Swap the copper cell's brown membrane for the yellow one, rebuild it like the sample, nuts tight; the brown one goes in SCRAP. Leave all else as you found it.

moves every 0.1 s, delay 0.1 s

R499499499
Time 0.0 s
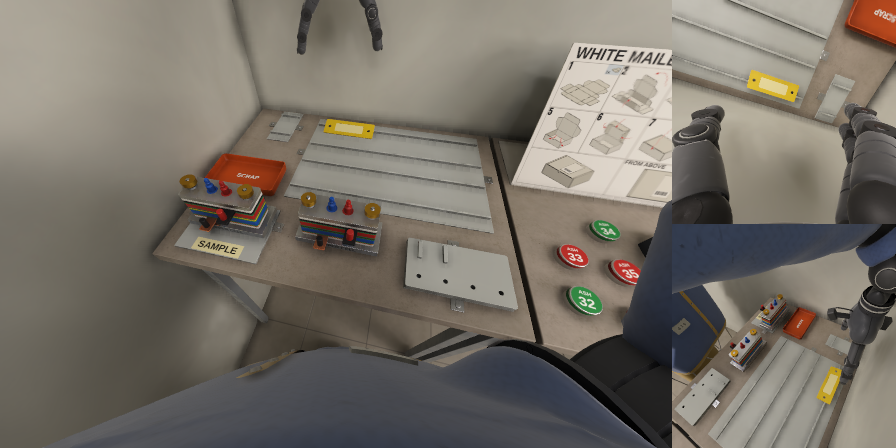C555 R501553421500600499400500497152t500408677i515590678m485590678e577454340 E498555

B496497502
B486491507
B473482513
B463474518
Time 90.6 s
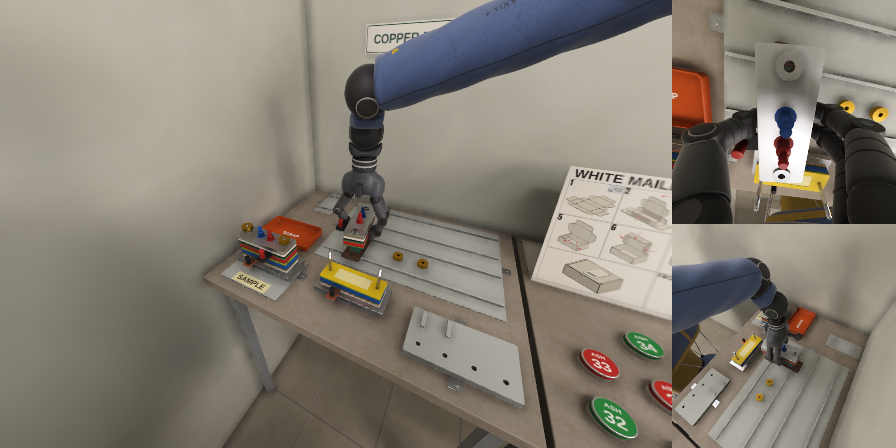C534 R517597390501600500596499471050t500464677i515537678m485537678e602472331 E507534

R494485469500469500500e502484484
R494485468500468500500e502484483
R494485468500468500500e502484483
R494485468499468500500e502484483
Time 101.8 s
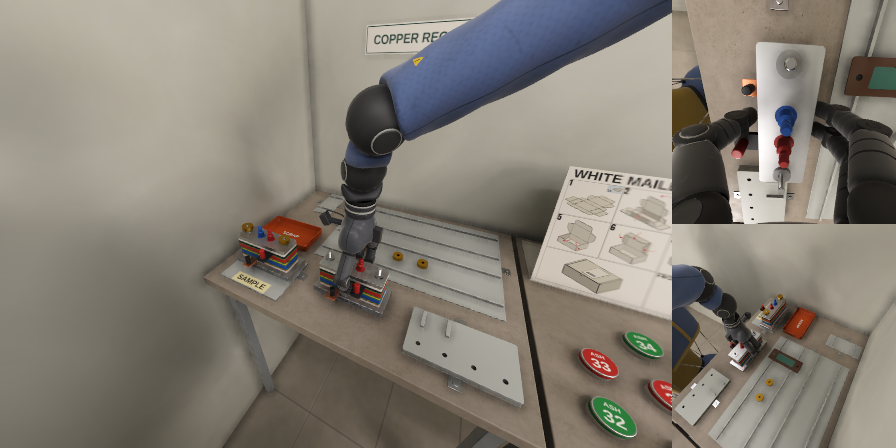C534 R511603351498600500547501588068t500454677i515545678m485545678e603461320 E507534

R499466498
R499463499e505484479
R499466500e503485480
R498474500
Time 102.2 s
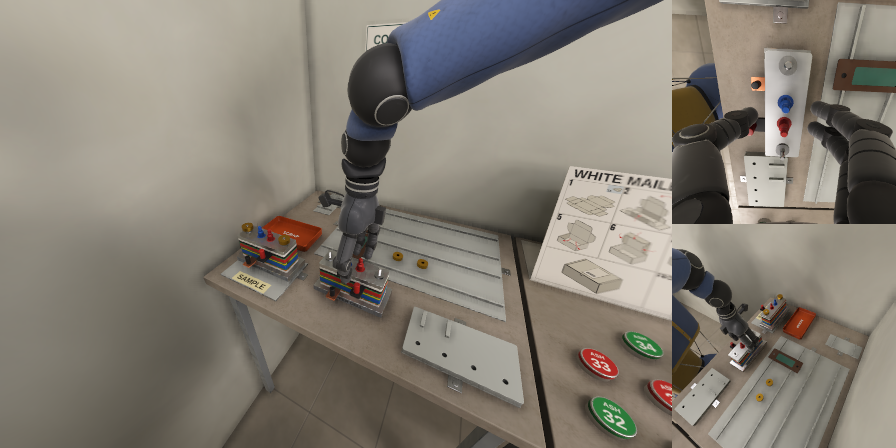C534 R510591351498600501547500588068t500454677i515545678m485545678e605455313 E507534

R499482499
R499491499
R499496499
hold
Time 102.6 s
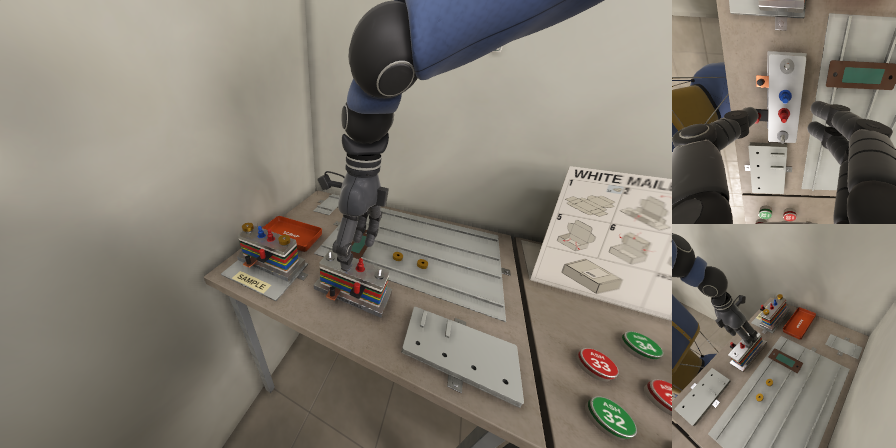C534 R510583351498600500547500588068t500454677i515545678m485545678e606452308 E507534

hold
R499491500t500507500i500493500m500493500
R500483501500501500500t500512500i500488500m500488500
R504486504500506500500t500512500i500488500m500488500
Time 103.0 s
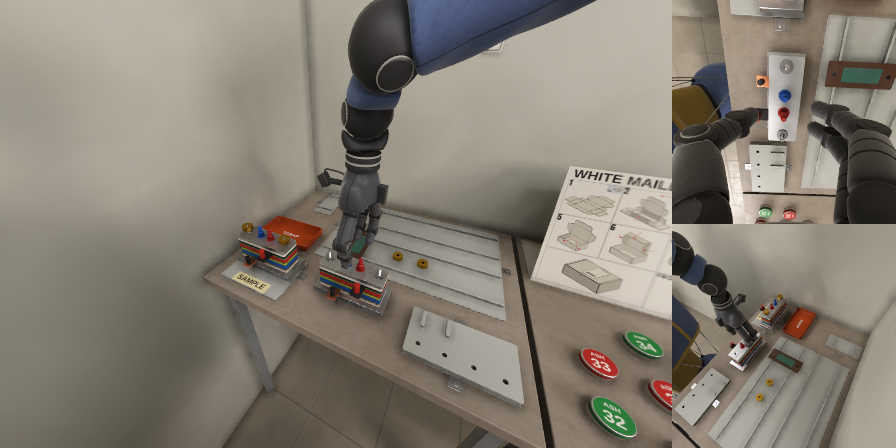C534 R510581351498600500547500588063t500457677i515542678m485542678e606451308 E507534

R510495508500513500500t500512500i500488500m500488500
R518506516500523499500t500505499i500496499m500496499e511509505
R524513523500532499500t500503500i500497500m500497500e513513509
R530518528500540499500t500505499i500496499m500497499e518519513
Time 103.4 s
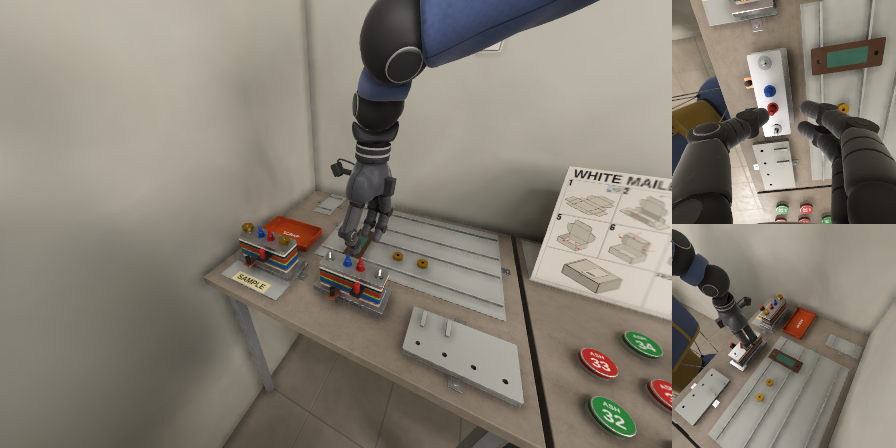C534 R516580357499600501568500574038t500469676i515530678m485530678e609452307 E507534

R534520530500545500500t500512497i500491498m500491498e521522514
R537522532500547500500t500502500i500498500m500499500e521524514
R537521532500547499500t500507498i500494499m500494499e520525514
R533519530500544499500t500495501i500503501m500502501e518525513
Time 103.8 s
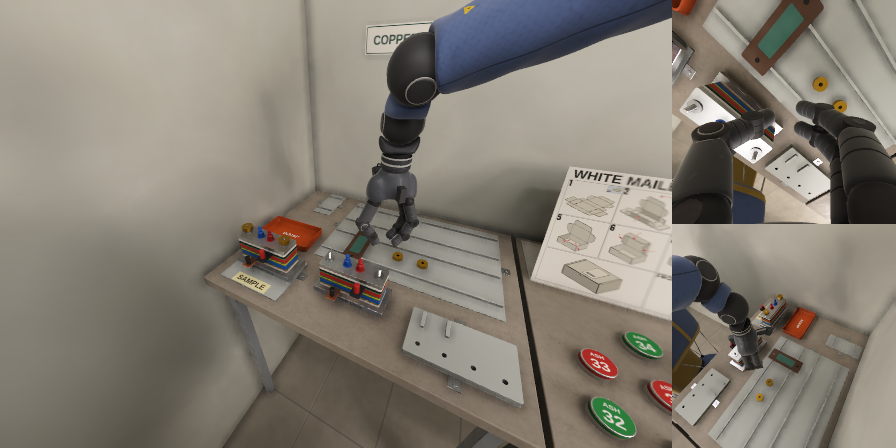C534 R531589370499600500599501517027t500476675i515525677m485526677e617461312 E507534

R529518527500539499500t500496501e516522512
R521518519500529499500m500503501e511518511
R513517512501518499500
R505516505501509499500
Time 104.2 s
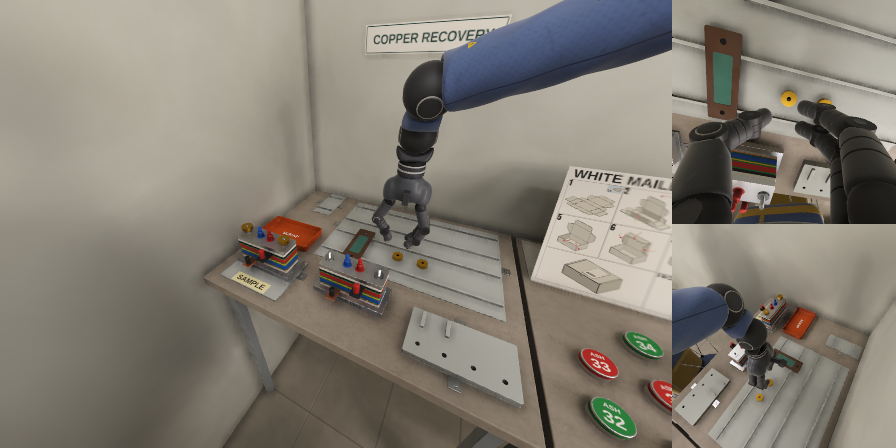C534 R542598380500600499594500467032t500472676i515527678m485527678e624470317 E507534

R501513501
R499508499
hold
hold
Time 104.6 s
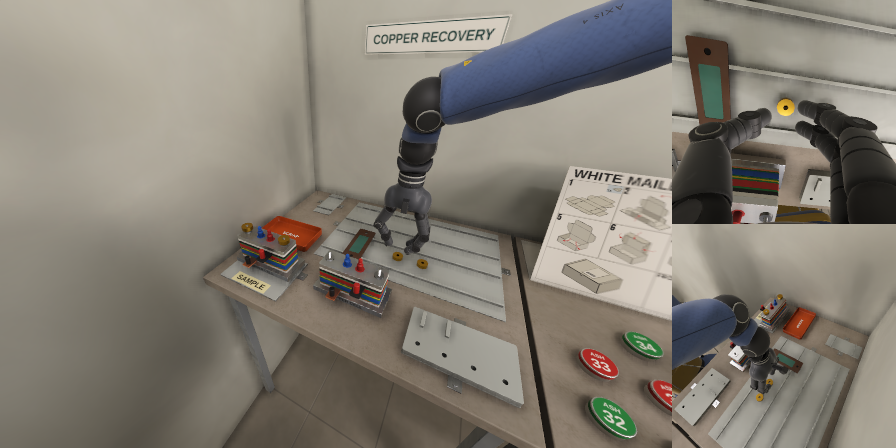C534 R543603381500600500592499462032t500472676i515527678m485527678e625474320 E507534

hold
hold
R499507499
R499514499
R499517499
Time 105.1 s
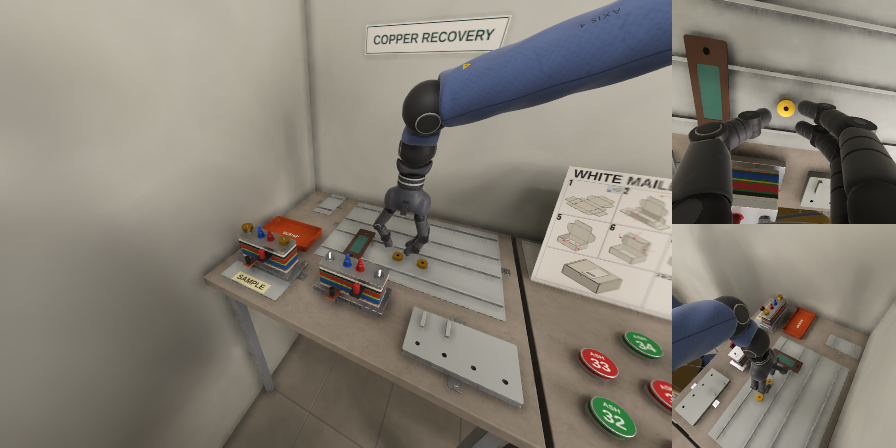C534 R543605381500600500593499462032t500472676i515527678m485527678e625474320 E507534

R499514499
R499513498
R499510498
R499506499
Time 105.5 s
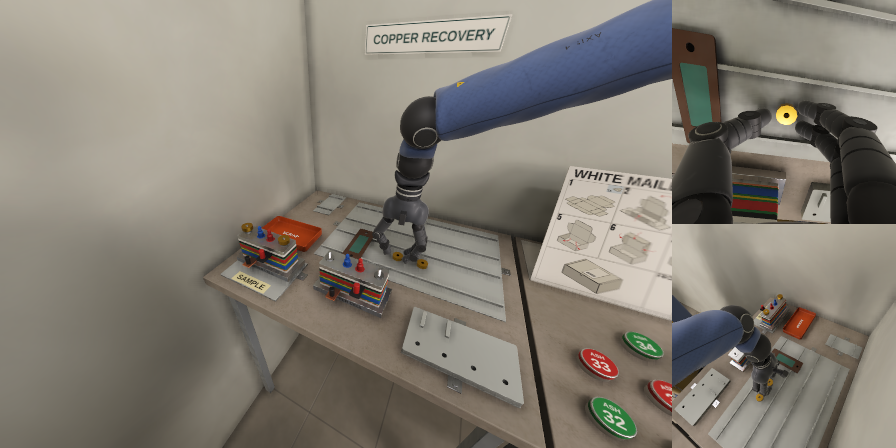C534 R543611381500600500593499462032t500472676i515527678m485527678e625478323 E507534

Re501501500
hold
hold
Rt500507500i500492500m500492500
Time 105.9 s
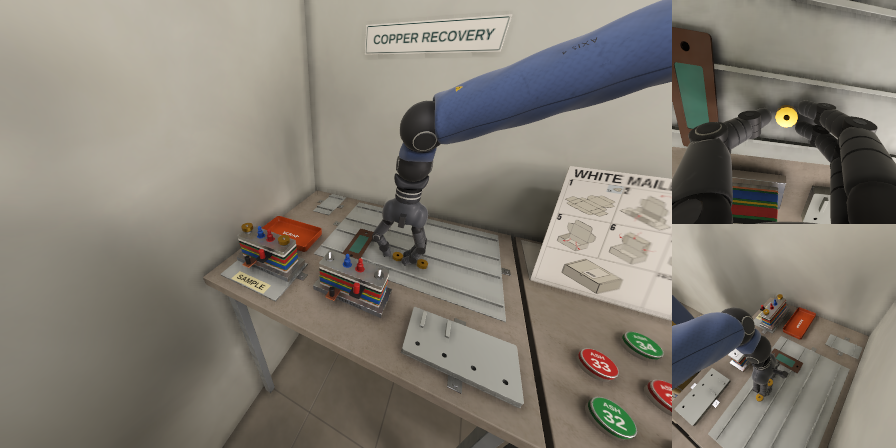C534 R543613381500600500593500462032t500472676i515527678m485527678e625479324 E507534

Rt500511500i500489500m500489500
Rt500511500i500489500m500489500
Rt500501499i500499499m500499499
Rt500504497i500497498m500498498
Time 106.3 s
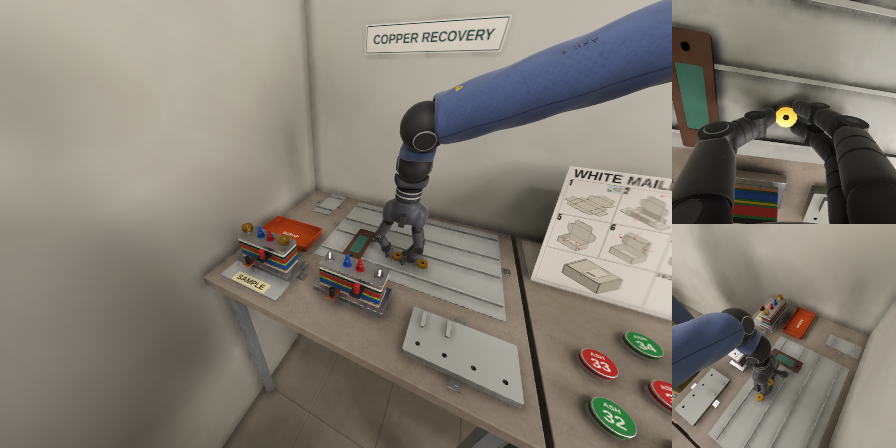C534 R543612381500600500593500462018t500479677i515520679m485520679e625479324 E507534

Rt500509495i500494496m500494496
R499495499t500510496i500493497
R499488499t500510497i500492498m500492498
R499479499t500510497i500492498m500493498
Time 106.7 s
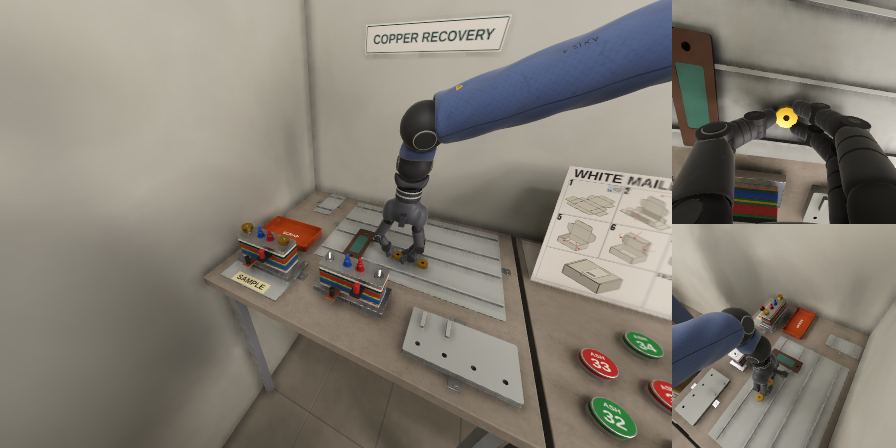C534 R543612381500600500593500462017t500480675i515520677m485519677e625479324 E507534

R499471499e501487488
R497464499500501500500i500491497m500492498e499483485
R494460498500504500500e498482485
R487462494500511500500e495485489
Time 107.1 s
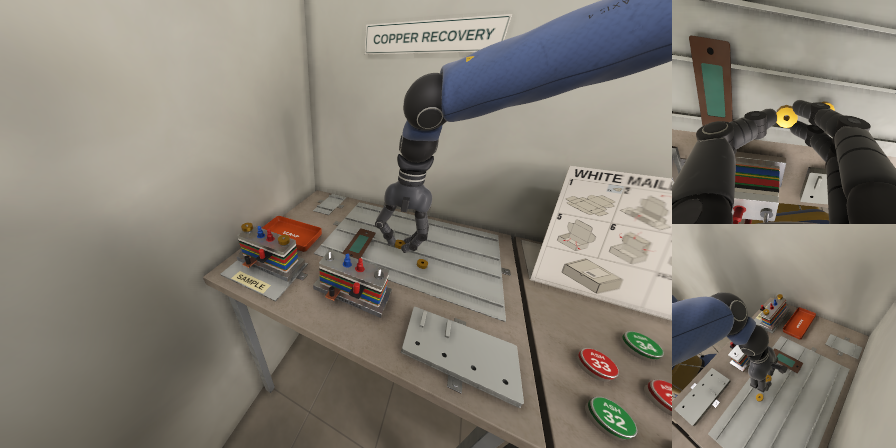C534 R543599381500600500592500461017t500480675i515520677m485519677e625473319 E507534

R478469490500520500500e491489496
R469478486499529500500e491501507
R462485483499535500500e489506514
R459489481500538500500e485505516
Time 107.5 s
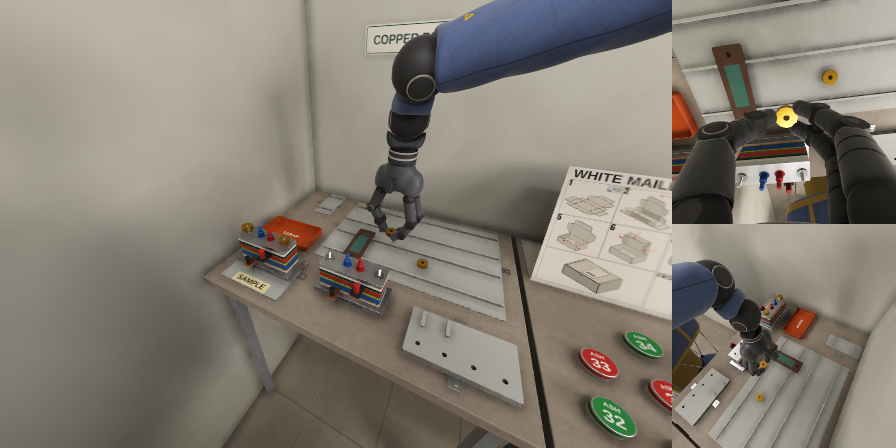C534 R533587376500600500574500433017t500480676i515520677m485519678e622468317 E507534

R457490480500539500500e481501514
R457490480500539500500e479500513
R458490481499539501500e478501514
R459490481499540501500e478501514
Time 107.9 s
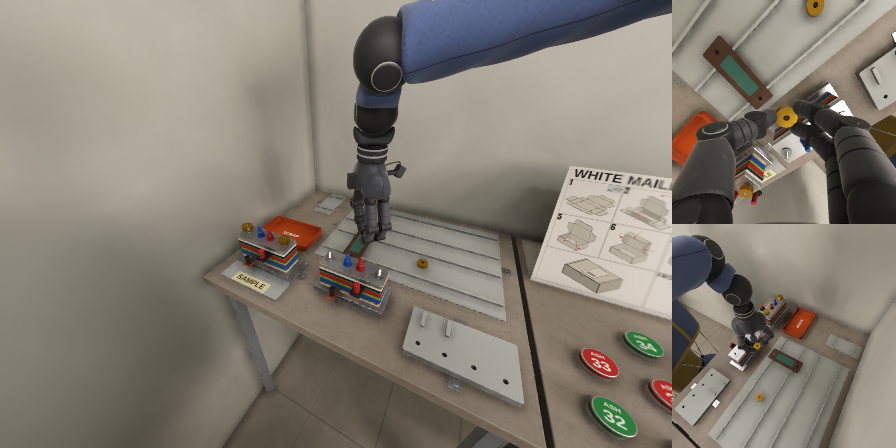C534 R516584368501600501527501404017t500480676i515520677m485519678e613468322 E507534

R461491482499538501500e478501513
R464491483500534500500
R471494487500527500500
R480499491500518501500
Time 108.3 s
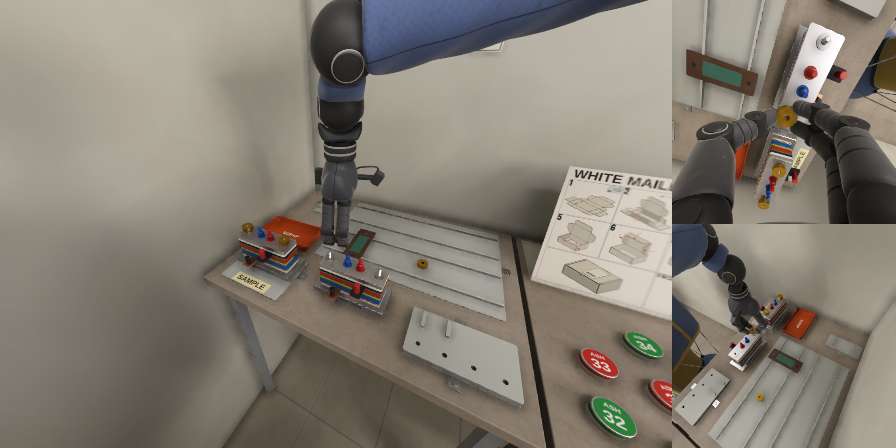C534 R500580361501600501475501403017t500480676i515520677m485519678e603468327 E507534

R490505495499509501500
R496510497
R498509499500501500500
R499504499
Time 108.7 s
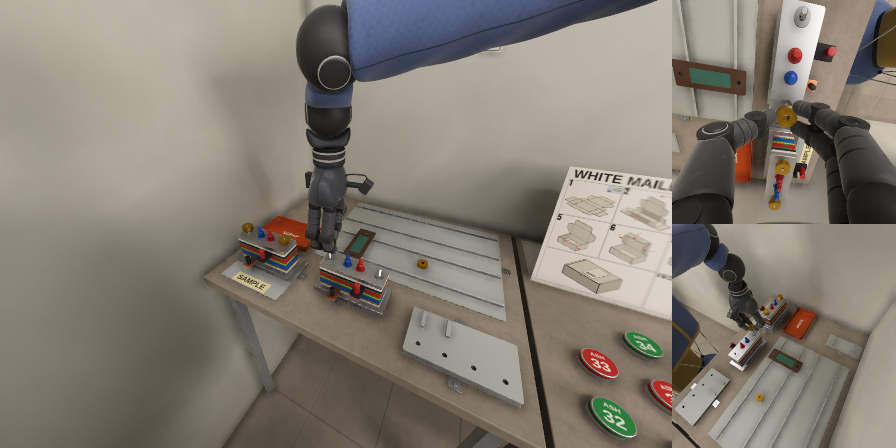C534 R497583359500600500463500407017t500480676i515520677m485519678e599470331 E507534

hold
hold
hold
R499501500
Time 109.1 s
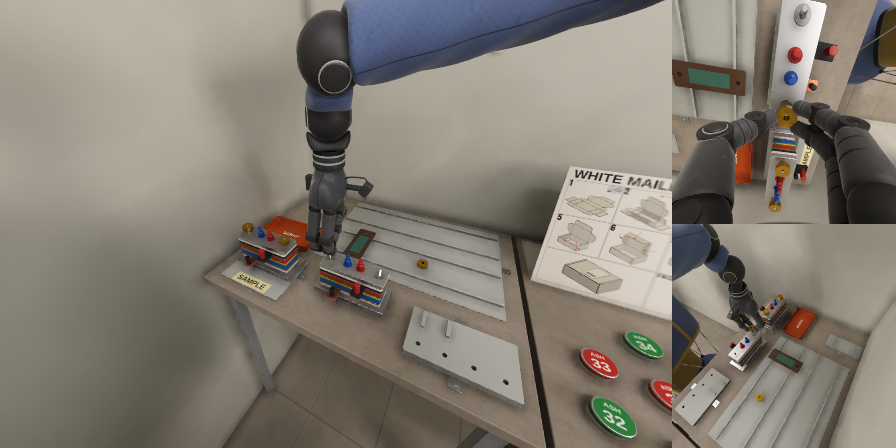C534 R497584359500600500463500407017t500480676i515520677m485519678e599471331 E507534

R499502500
R499503500
R499502499
R499502499
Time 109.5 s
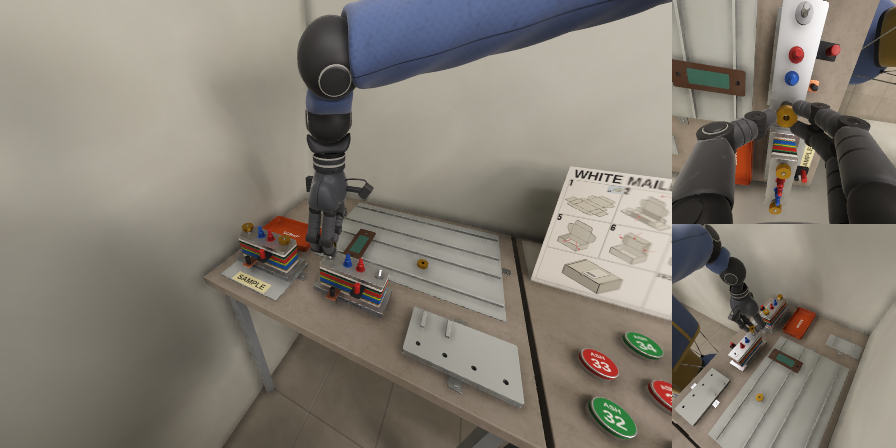C534 R497585360500600500463500407017t500480676i515520677m485519678e599471332 E507534

R499502499
R499502499
R499501499
hold
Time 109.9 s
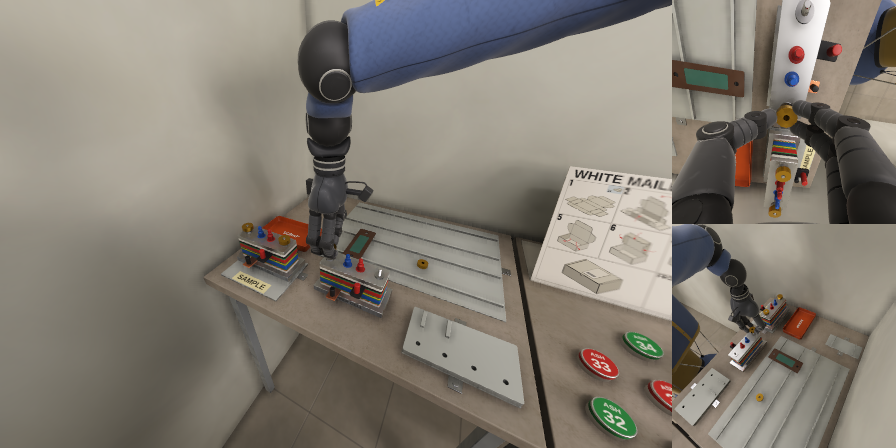C534 R497587360500600500463500407017t500480676i515520677m485519678e599472332 E507534

R499500500
hold
hold
R499501499500502500500
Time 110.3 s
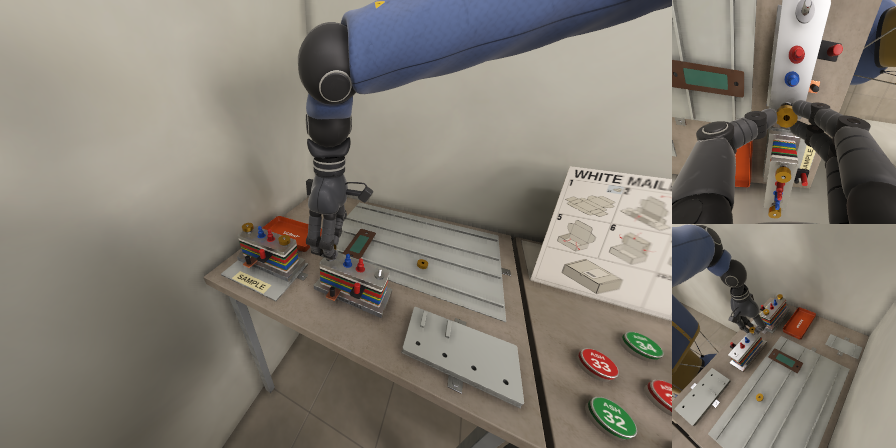C534 R497587360500600500463500407017t500480676i515520677m485519678e599472333 E507534

R498503499500504500500
R499504499500510500500e500504503
R499504498500515500500e501505503
R499503498500517500500e502506503
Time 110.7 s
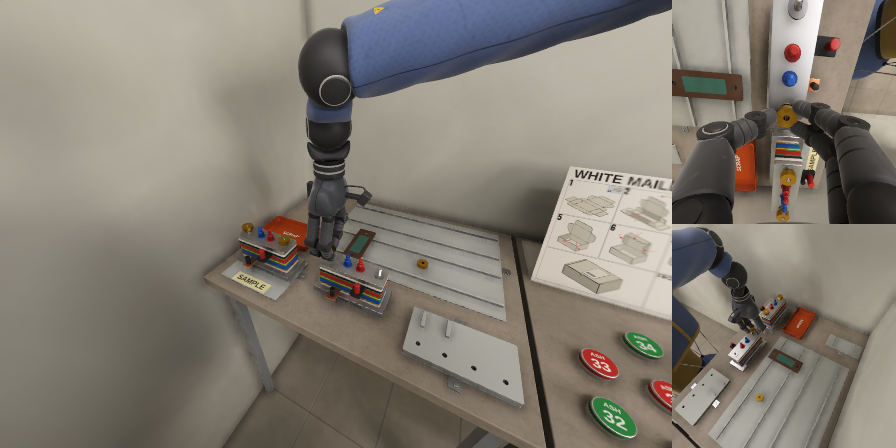C534 R497589360500600500453500412017t500480676i515520677m485519678e599473333 E507534

R499502499500515500500
R499500499500509500500
hold
R499499499
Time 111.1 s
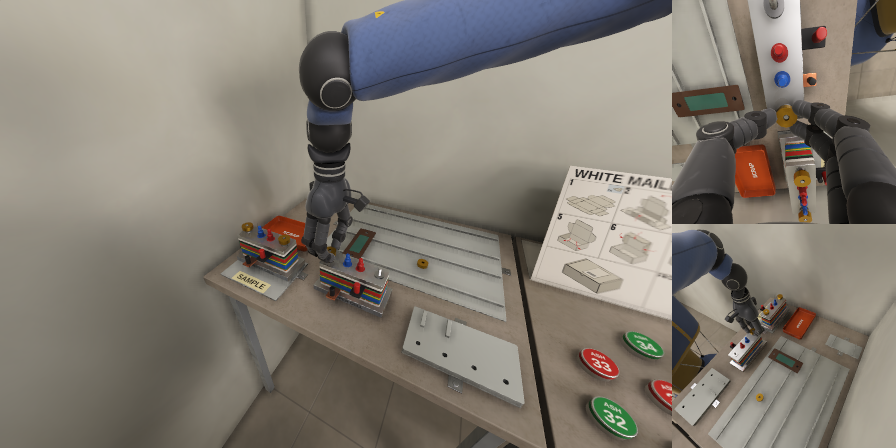C534 R497589359500600500438500421017t500480676i515520677m485519678e600475334 E507534

hold
Rt500508497i500494498m500494498
Rt500503499i500498499m500498499
Rt500499500i500501500m500501500
Rt500498500i500502500m500502500
Rt500497500i500503500m500503500
hold
Ri500502500m500502500
Rt500499500m500502500
R500499500t500499500m500502500
R502499503t500498500i500501500
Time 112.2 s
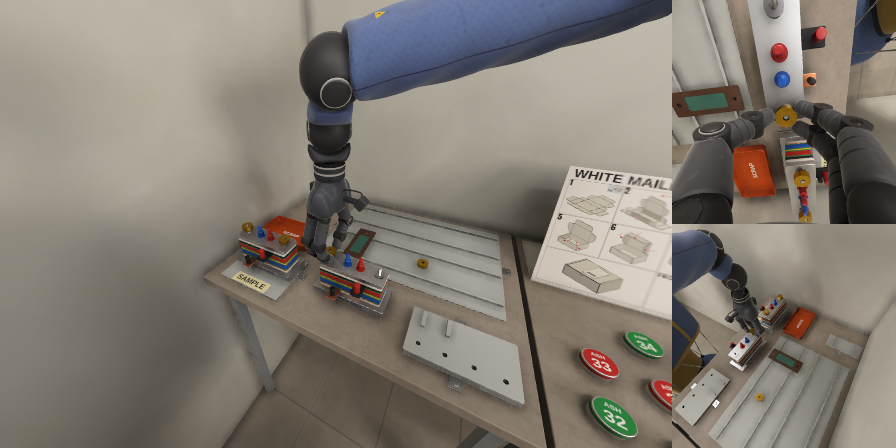C534 R497589359500600500439500421025t500476676i515523678m485523678e600475334 E507534

R502500507
R494500513m500501500
R484500515i500498500
R477500500i500493499
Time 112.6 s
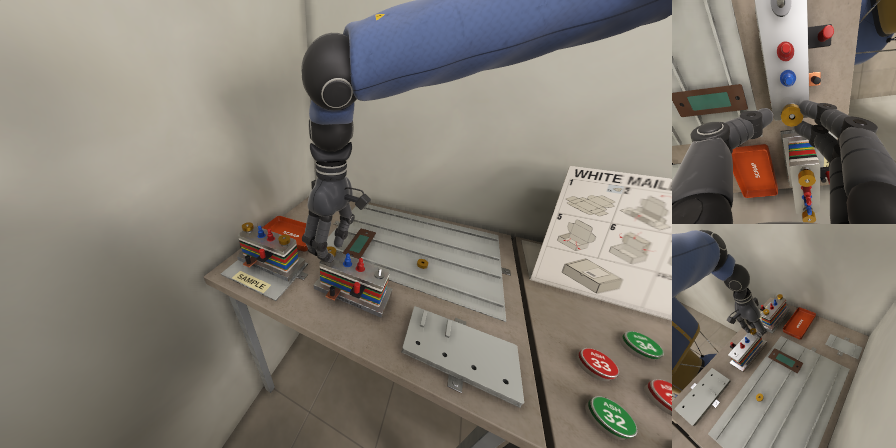C534 R497589362500600499439499421032t500474676i515531679m485525678e599475335 E507534

R479500482i500489498
R496498477e502496497
R515498482i500499500
R522499481t500502500
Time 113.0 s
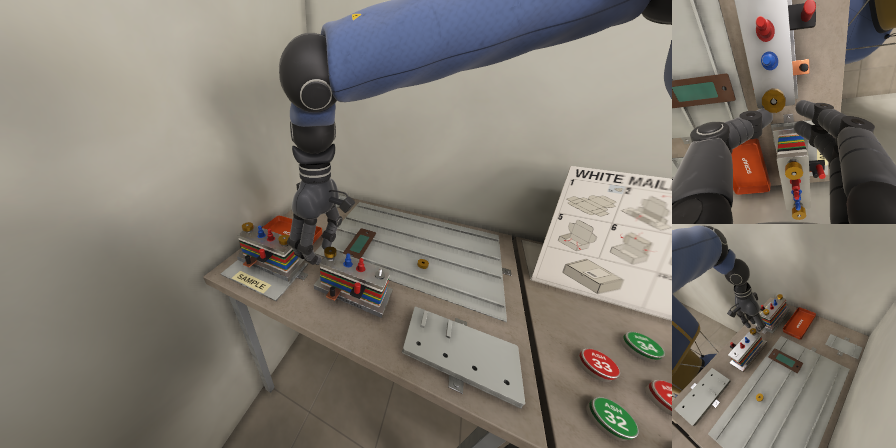C534 R491590358500600500439500421030t500471677i515524678m485525678e595475336 E507534

R520499479t500507499
R519499495t500510498
R518499515t500509498i500501500
R504500523t500503499
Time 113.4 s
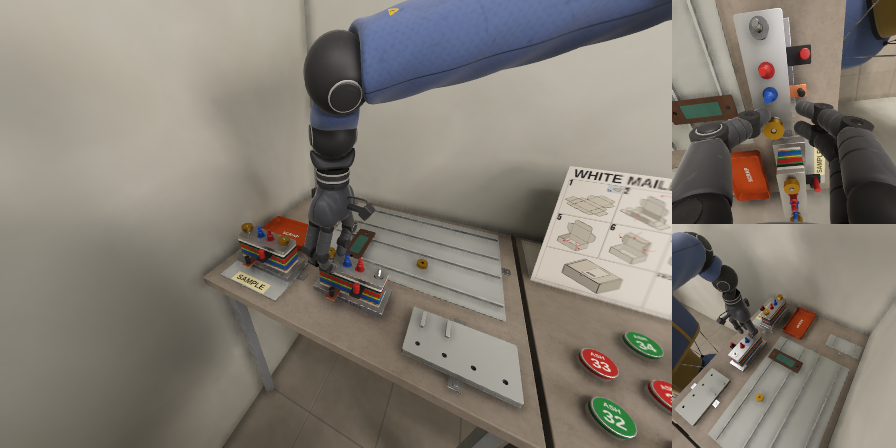C534 R499590354500600500439500421030t500472677i515524678m485525678e603475333 E507534

R486500520t500499500m500499500e484501507
R477500520m500492499e475499510
R476500517m500489498e476500510
R476499500501501500500i500493499m500495499e480500507
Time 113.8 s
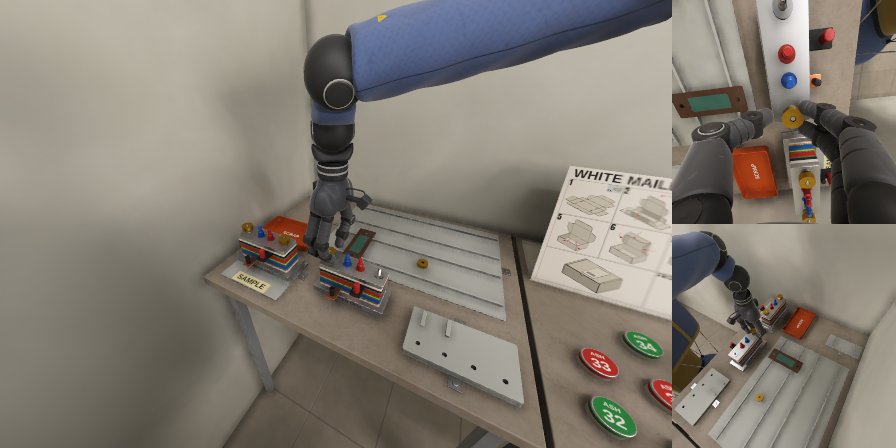C534 R497590362500600499439499421032t500475676i515531679m485528679e599476335 E507534

R480500481i500489498m500499500e487499503
R496498477
R514498482i500499500
R522499481t500503500m500501500
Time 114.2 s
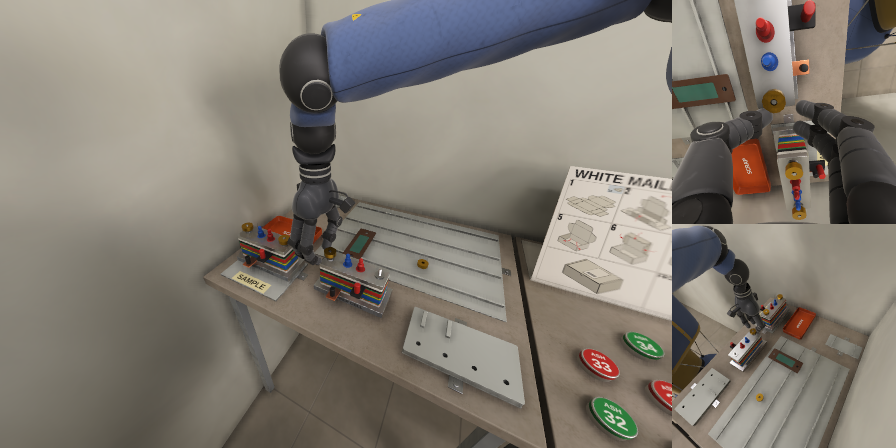C534 R491590358500600500439500421030t500471677i515524678m485524678e595475336 E507534

R520500479t500508499
R519500495t500510498
R518500515t500509498
R504500523t500503499e501503502
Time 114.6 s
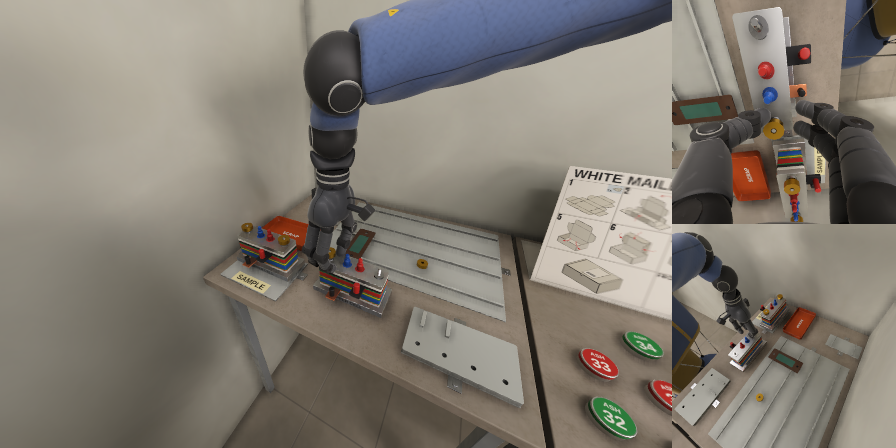C534 R499590354500600500438500421029t500473677i515524678m485525678e603475333 E507534

R486500520t500499500e484500507
R477500520m500491499
R476500517m500489498
R476499500m500496499
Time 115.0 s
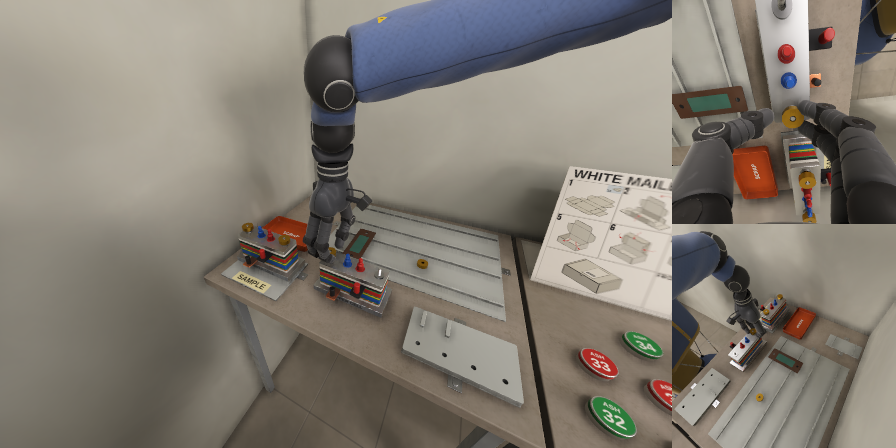C534 R497590362500600499439499421032t500475676i515531679m485528679e600476336 E507534

R479500481i500489498m500499500
R496499476m500501500
R515498482i500498499e518498492
R523499481i500501500m500501500
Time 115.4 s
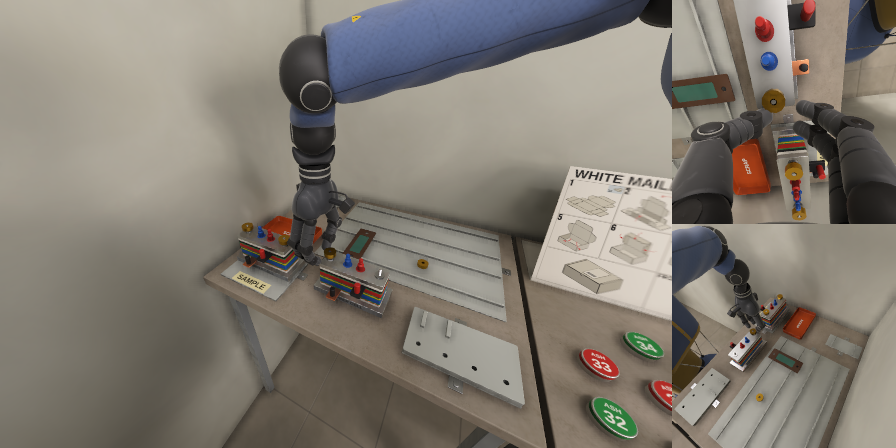C534 R490590358500600500439500421030t500471677i515524678m485524678e595476337 E507534

R520499479t500507499
R519499495t500510498
R518499516t500509498
R504500523t500503499
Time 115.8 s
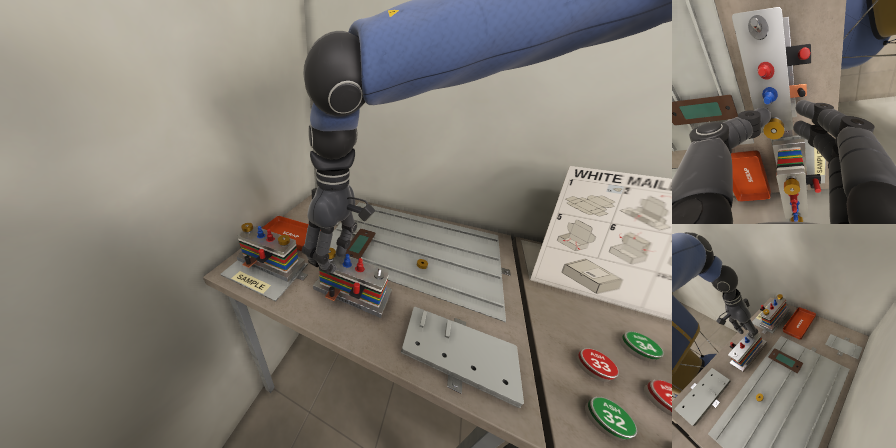C534 R499590354500600500438500421029t500473677i515525678m485524678e603475333 E507534

R486500520t500499500
R476501520m500491498e475500510
R476500517m500489498
R476499500i500493499m500495499
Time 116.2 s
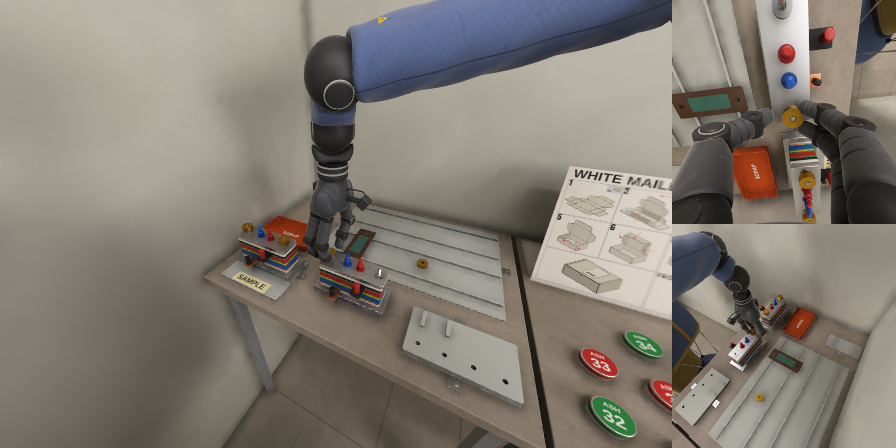C534 R497590362500600499439499421032t500475676i515532679m485528678e600477336 E507534

R480500481t500499500i500489498m500499500
R496499477m500501500
R514498482i500498499
R522499481i500501500e524499491
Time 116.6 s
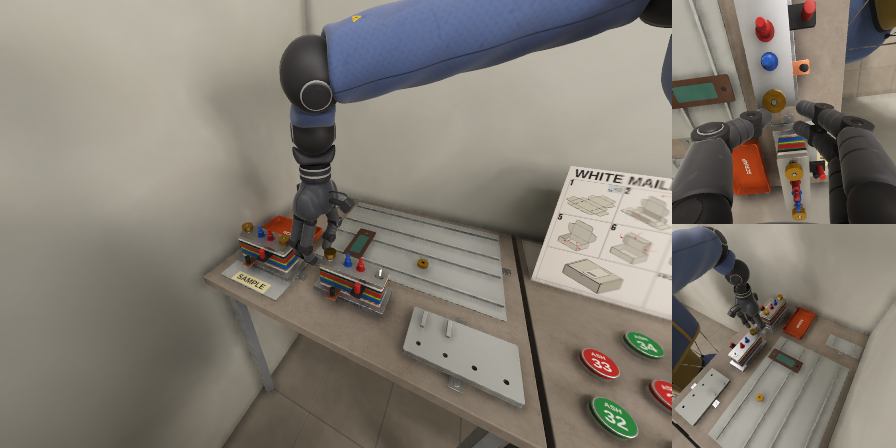C534 R491590358500600500439500421030t500471677i515524678m485524678e595476337 E507534

R520499479t500507499m500501500
R519499495t500510498
R519500515t500509498
R505500523t500503499
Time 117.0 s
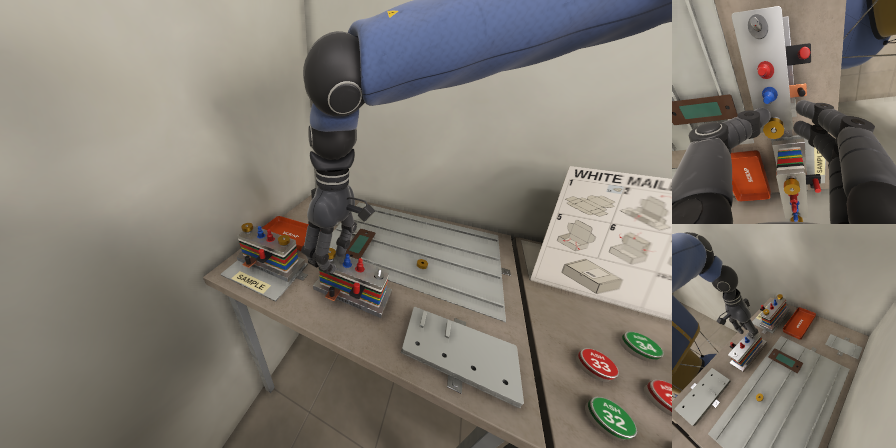C534 R499590354500600500439500421030t500472677i515525678m485525678e603476334 E507534

R486500520t500499500m500499500
R476500520t500498501m500491499
R476500517m500489498e475499509
R476500500i500493499m500495499
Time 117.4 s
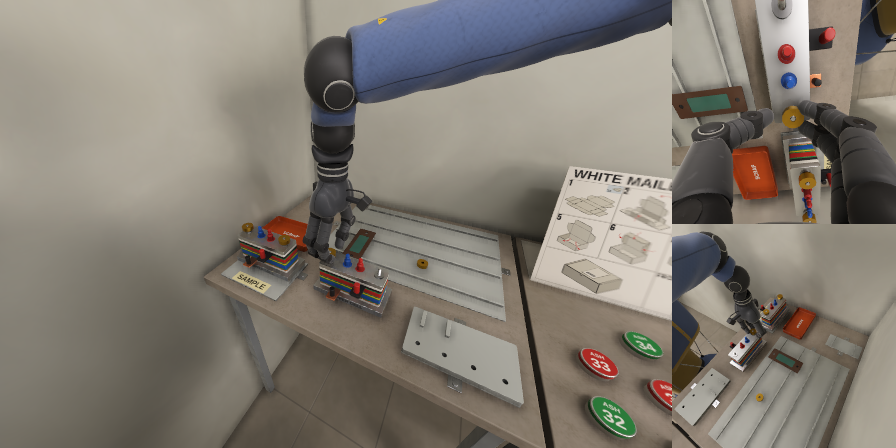C534 R497590362500600499439499421033t500475676i515532679m485528679e600477336 E507534

R479500481i500489498m500499500
R496499477m500501500
R515498482i500498500
R522499481
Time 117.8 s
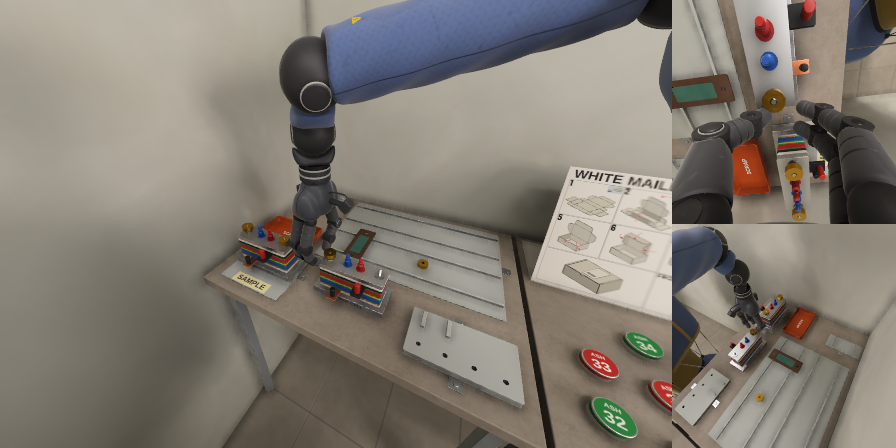C534 R491590358500600500439500421030t500471677i515524678m485524678e595476337 E507534

R520499479t500507498i500501500e521500491
R519499495t500510497i500501500e519501492
R518499515t500509497e517504496
R504500523t500503499e502505503
